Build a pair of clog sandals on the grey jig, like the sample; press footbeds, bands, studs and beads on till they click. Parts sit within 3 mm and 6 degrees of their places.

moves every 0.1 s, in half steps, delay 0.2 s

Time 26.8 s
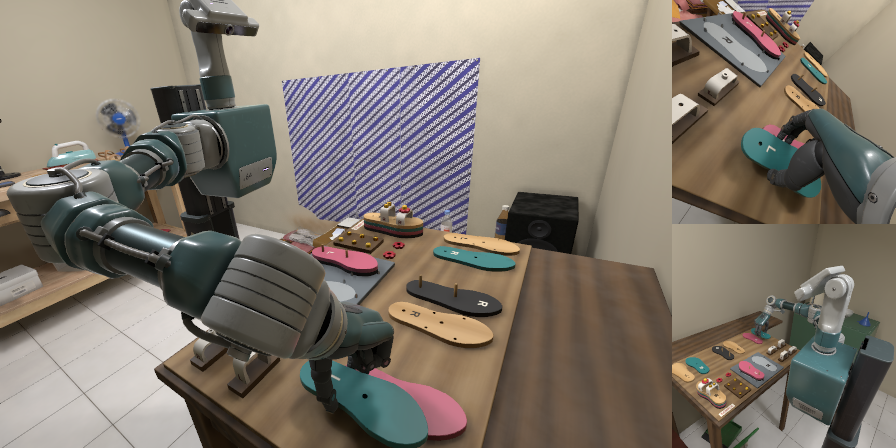C523 R497582326501600499556500583047t515512625i524573625m506574626r490540559l479540553e415528343

R497478639
R497482639500500497500
R497486639r499501499l500501499
R497488639500500497500e496494499
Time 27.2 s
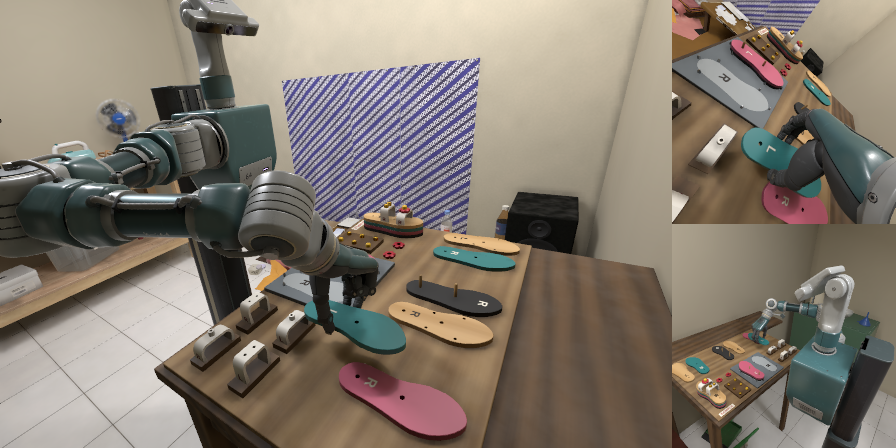C523 R496578353503600499556500583047t515512625i524573625m506574626r490541557l478541552e404525344

R497488639e510490498
R497492639500500497500e523492499
R497496636e535496497
R496502625500500497500e542498498
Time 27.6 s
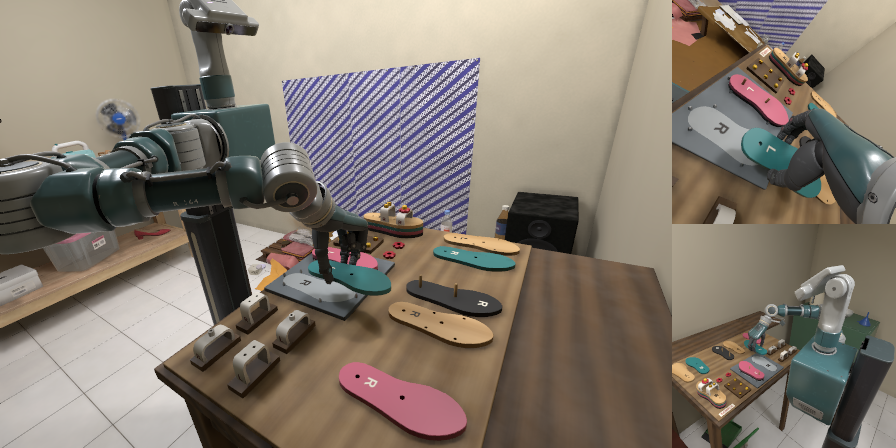C523 R496575381504600498557499582047t515512625i524573625m506574626r490542556l478542551e404524344

R497506609
R497512579
R498516552
R500514527
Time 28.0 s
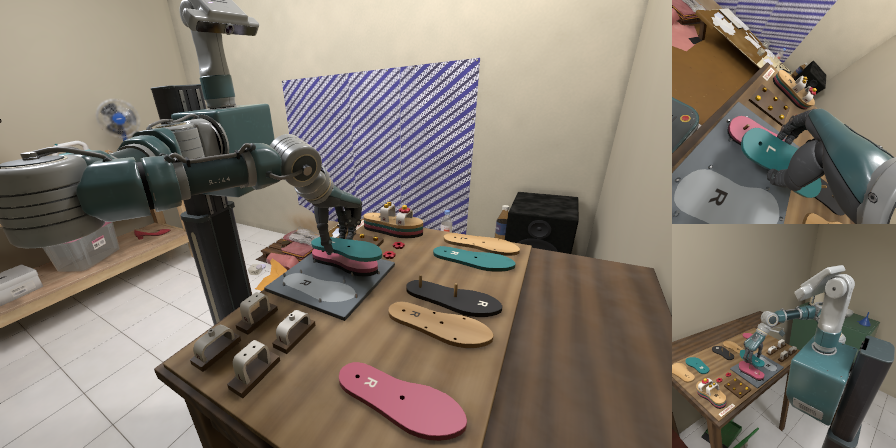C523 R495576409505600497556499583047t515512625i524573625m506574626r490542556l478542551e415524343

R499506513
hold
hold
hold
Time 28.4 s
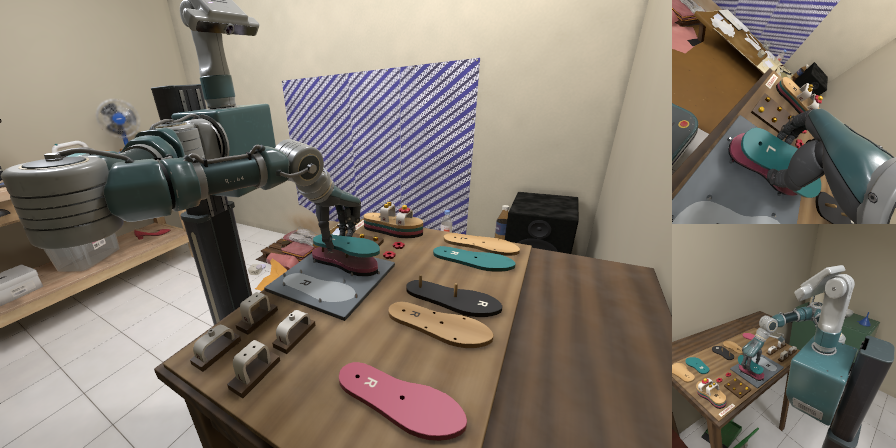C523 R495578413505600498556499583047t515512625i524573625m506574626r490542556l478542551e417524343

hold
hold
R499500501
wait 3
R494504503501500499500
R490506505504500498500
R490508505
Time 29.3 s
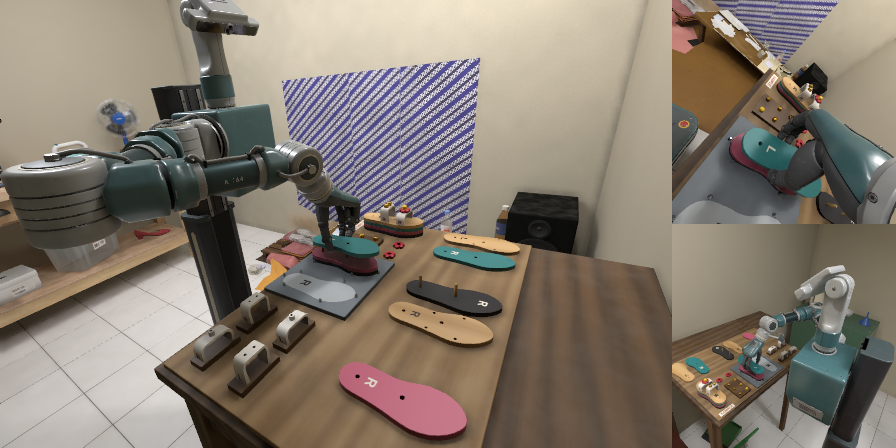C523 R495578413505600498556499583047t515512625i524573625m506574626r490542556l478542551e417524343

R496506504
R499506504
R500506503
R500510503
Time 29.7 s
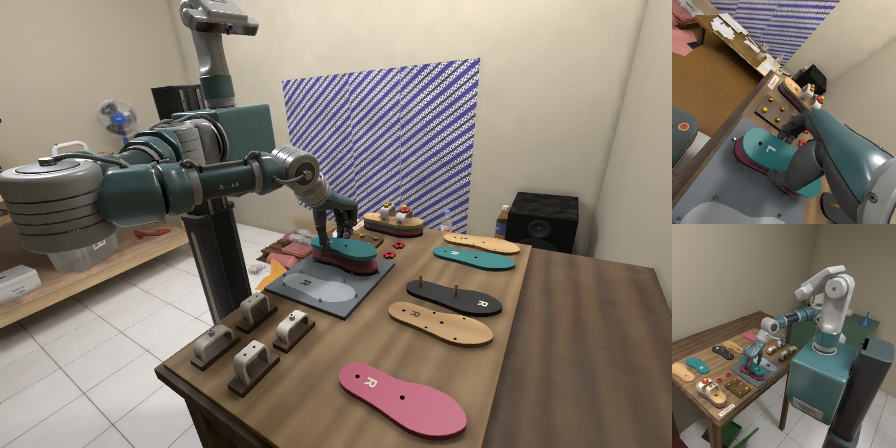C523 R494580414506600500556497583047t515512625i524573625m506574626r490542556l478542551e415525343

R500512503
R500508503
hold
hold
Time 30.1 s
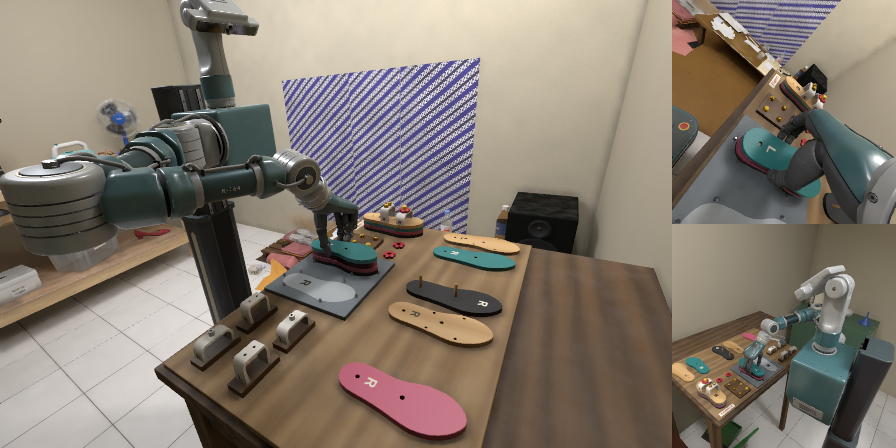C523 R494582414506600500556497583047t515512625i524573625m506574626r490542556l478542551e415526343

R497508503t500524496i499490498m500486495r500501500
R497516503t500523496m500487495l500500501
R500516503t500508500i500497500m500496499r500500501l500500501
R500508503t500499500i500501500m500501500r500499500l500500499
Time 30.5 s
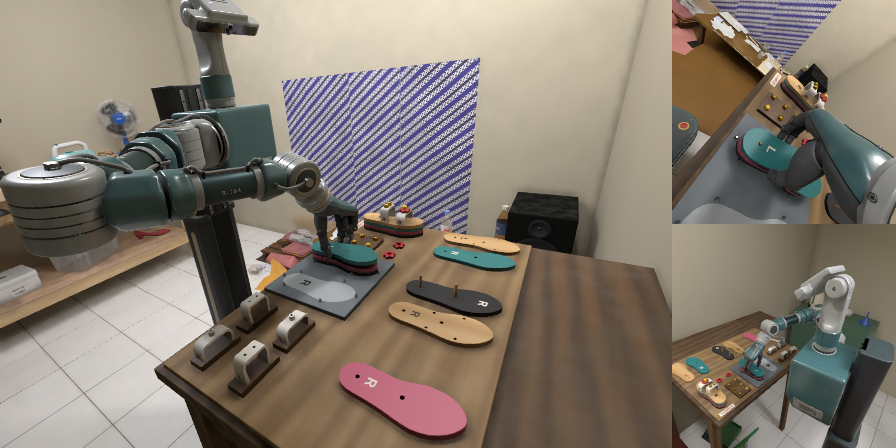C523 R494583414506600500556497583046t515512625i524572625m506574626r490543556l478542551e415527343

Rt500499500i500502500m499502500l500500499
R499500501i500501500m499501500
R499486501t500499500i500501500m500501500
R504468504t501496500i500504500m500504500
R530456509t501492500i500511500m500511500r500500503l500500503
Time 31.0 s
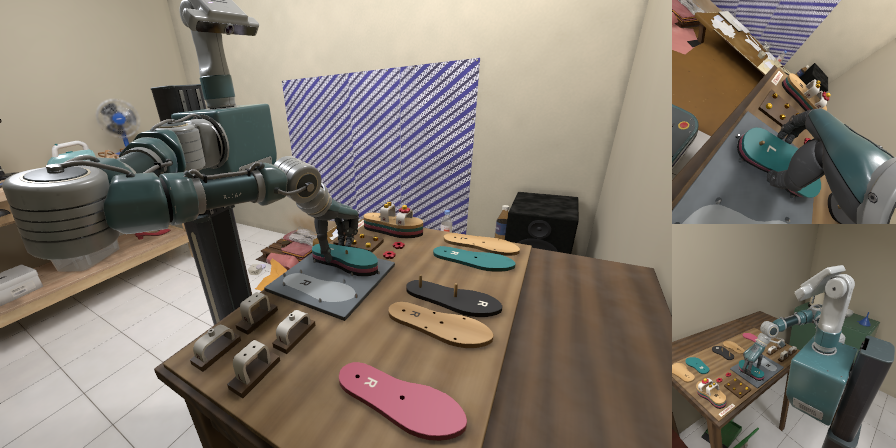C523 R494585414506600500556497583050t515510625i524574625m506576626r490542556l477542551e415527343

R560456512t500496500r500499503l501499503e560480503
R593466515500500503500t500501500m500506500r500499507l501498504e590480515
R614478518t500504500l501497506e608490521
R623488521500500503500l501498504e613498531
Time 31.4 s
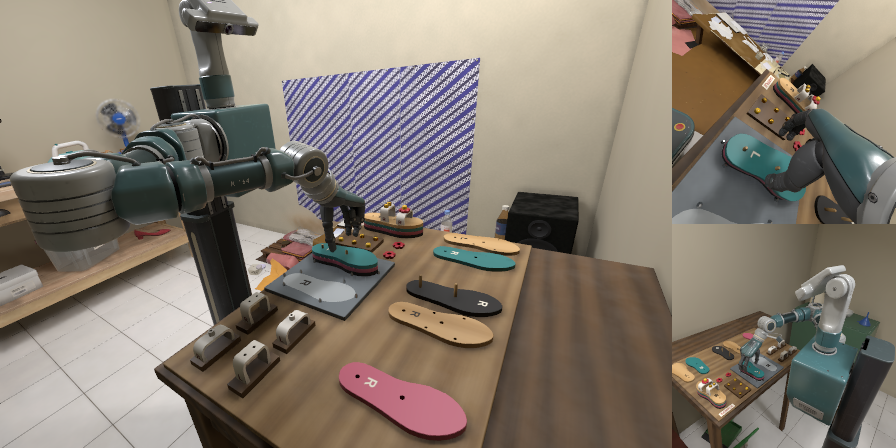C523 R502577415506600500556497583066t515504625i524584626m506586626r490541559l478541553e427523345

R625494521r500500502l501499504e609502538
R624500519501500501500r500500502e606508544
R624504519r500500502e601512553
R624508519500500500500e599514561
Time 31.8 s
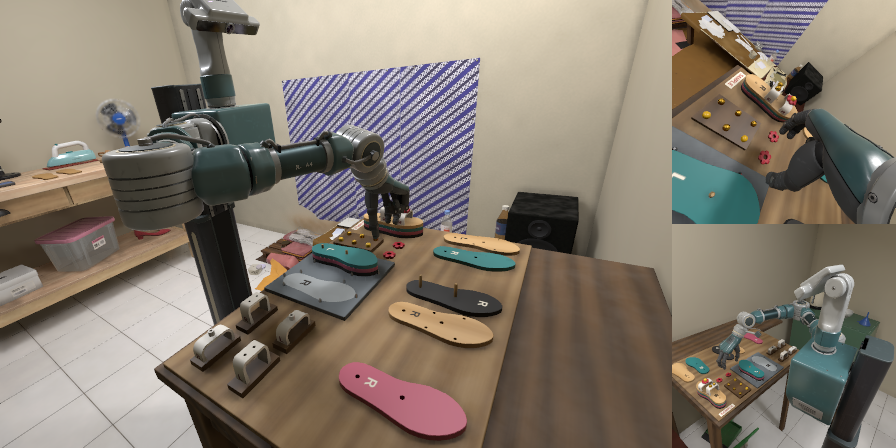C523 R524575418503600500556498583064t515507625i524585625m506586626r490541564l479539558e445523350

R624514519500500500500m500499500e596514570
R624518519
R620522518499500501500
R604526514
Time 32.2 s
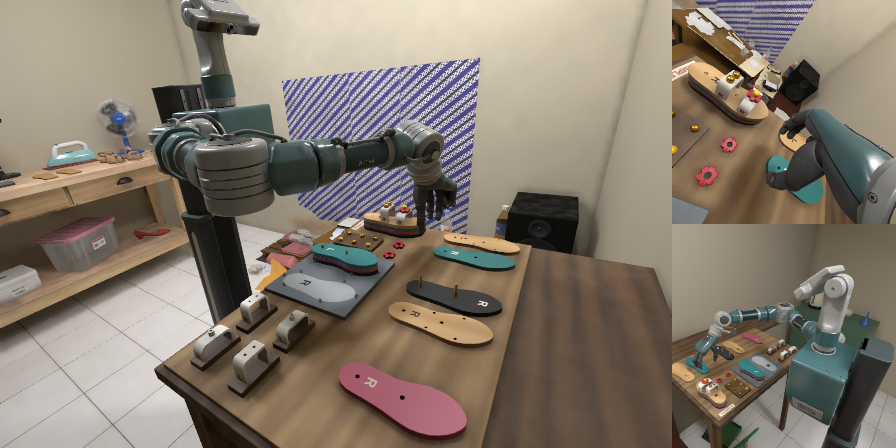C523 R554577422502600501556498583063t515507625i524585625m506586626r490541566l479539560e470526367

R584528512500500500500
R555530508500502500500
R533526506
R514516502
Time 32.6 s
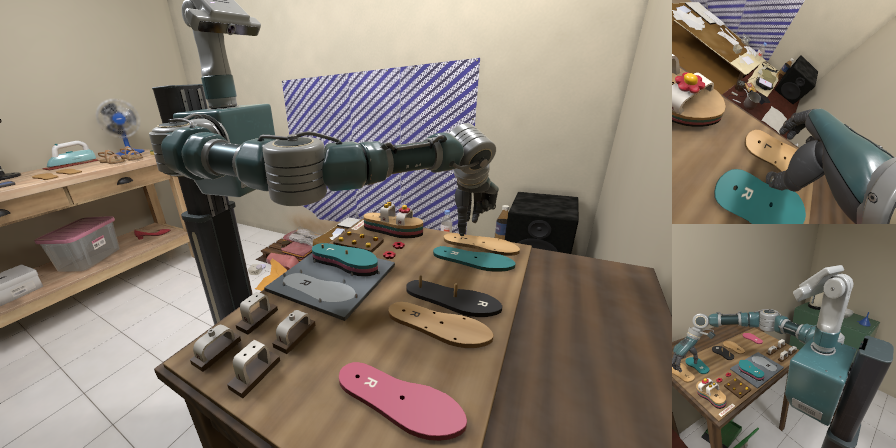C523 R574582425500600501556499583063t515507625i524585625m506586626r490541566l479539560e484531384

hold
hold
hold
hold
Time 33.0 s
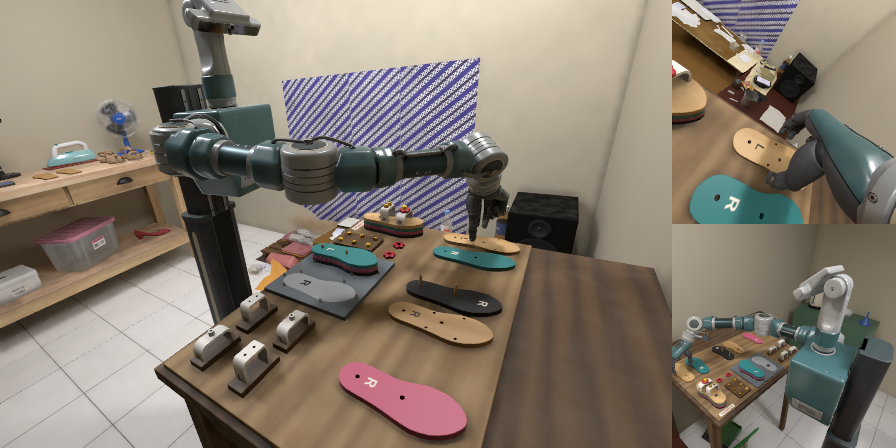C523 R577584425500600501557499582063t515507625i524585625m506586626r490541566l479539560e486532387

R500514503
R502528504
R502530504500498500500
R500522506
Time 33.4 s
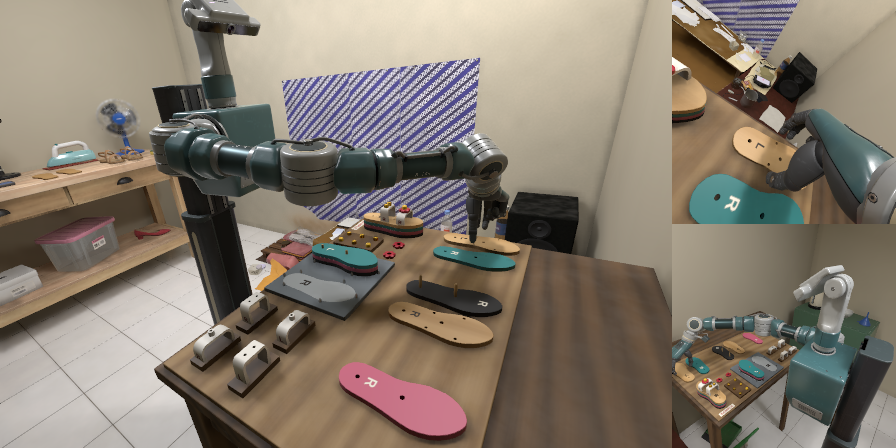C523 R578587425501600501557499582063t515507625i524585625m506586626r490541566l479539560e486534388

R497520503
R497518503t500502500i500497500m500497500
R499514501t500507500i500492500m500491500
Rt499511500i500488500m500488500
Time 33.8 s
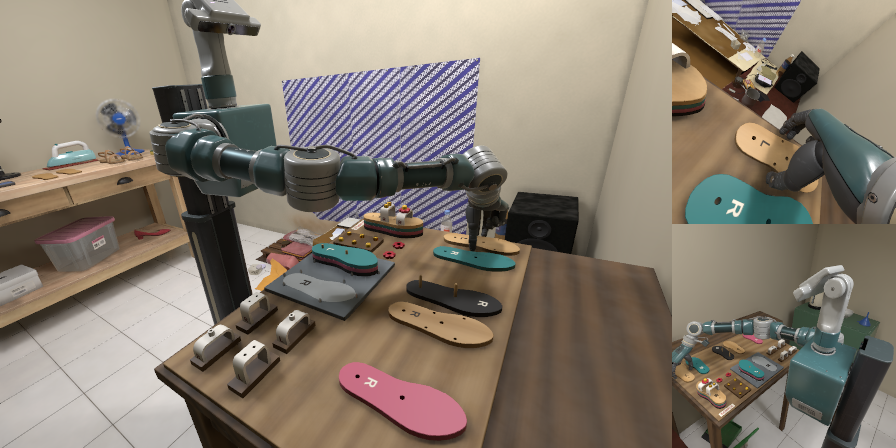C523 R578591425501600501556499583063t515507625i524585625m506586626r490541566l479539560e486536389

R499512501i500493500m500489500
Ri500494500m500494500
Rt500501500i500499500m500498499
Rt500505499i499496499m500495498r500500499l500500499
